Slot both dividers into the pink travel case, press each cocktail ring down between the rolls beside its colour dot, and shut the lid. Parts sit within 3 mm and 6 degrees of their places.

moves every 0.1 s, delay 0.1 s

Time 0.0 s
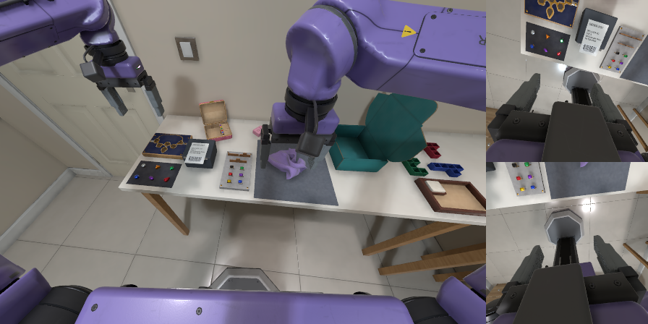C551 R522569304500600500600500497094e598522268 L429566347500600500600500497094e396525271

hold
R500497500 L500497500
R500491500e500491500 L500491500e500491500
R500481500e500482500 L500481500e500482500
R500472500e500474500 L500472500e501474500
R500468499e499472499 L500468499e502471500
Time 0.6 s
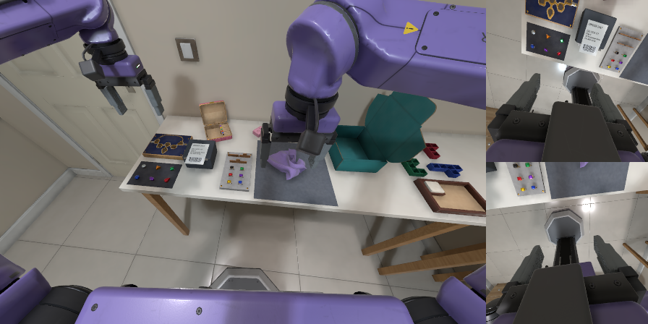C551 R522569304500600500600500497094e598522268 L429566347500600500600500497094e396524271

R500470499e499472499 L500470499e501472500
R500472500e500472499 L500472500e501472500
R500476500e500473501 L500476500e499474500
R500482500e501477502 L500482500e497478500
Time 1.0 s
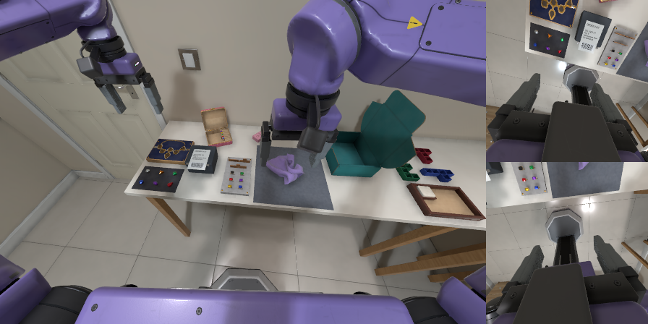C551 R522568304500600500600500497094e597522268 L429565347500600500600500497094e396524271

hold
L500497500
hold
hold
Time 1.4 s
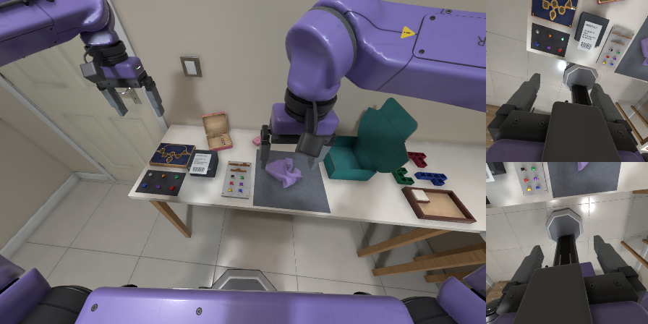C551 R522570304500600500600500497094e598522268 L429567347500600500600500497094e395525271

hold
hold
hold
B508500495
B522500487
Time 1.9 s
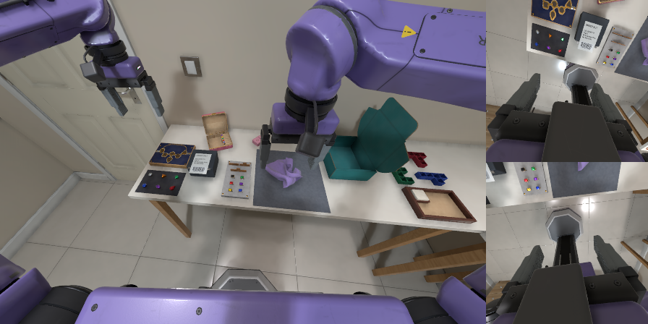C551 R522569304500600500600500497094e598522268 L429566347500600500600500497094e396525271

B538499477
L502503508 B550499470
B557498466
B557498466
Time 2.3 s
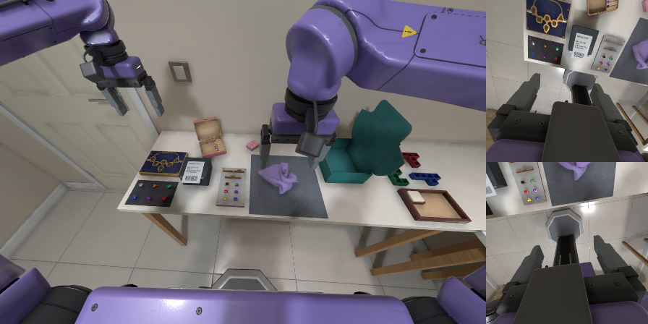C551 R522569304500600501600500497094e598522269 L429566348500600501600500497094e396525272

B551499470
B538499479
B522500487
L498498494
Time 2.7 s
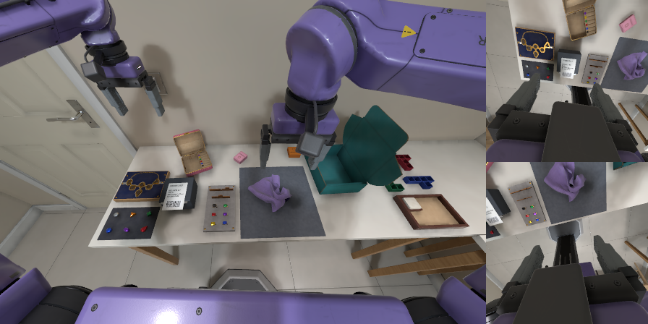C551 R522570304500600499600500497094e597522267 L429567347500600500600500497094e395525270

hold
hold
hold
hold
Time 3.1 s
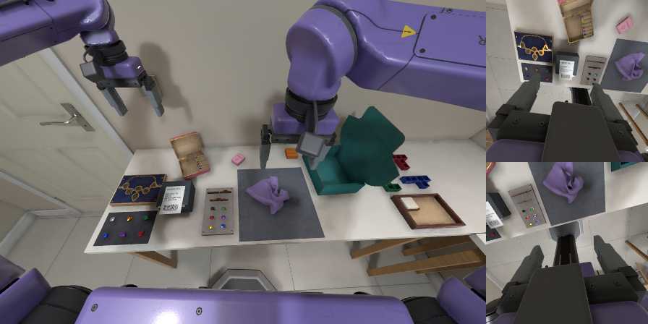C551 R522569304500600500600500497094e598522269 L429566347500600500600500497094e396525272

hold
hold
hold
hold
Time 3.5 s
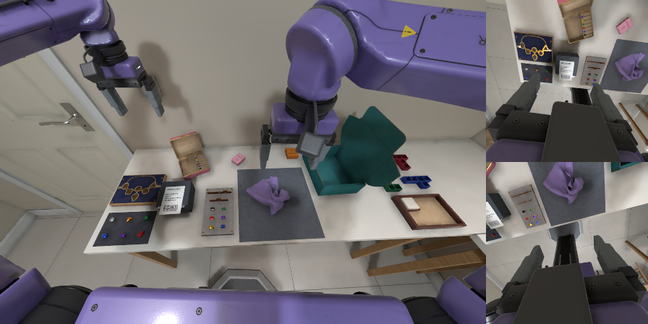C551 R522570304500600500600500497094e598522268 L429567347500600500600500497094e395525271

hold
hold
L506508499500503500460
L512517497500508500460
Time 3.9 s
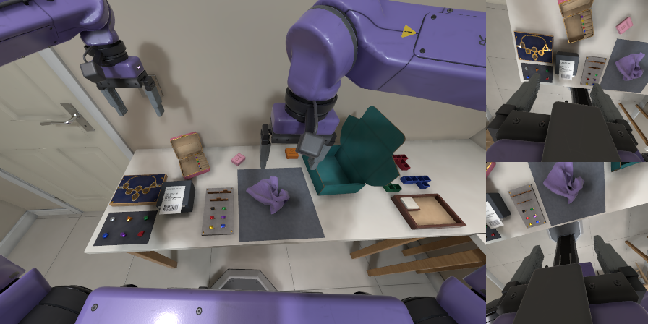C551 R522569304500600500600500497094e598522268 L429566347500600500600500497094e396525271

L520529495500514500460
L525536494501519500479
L529541493501523500500e492516510
L530543493501524499500
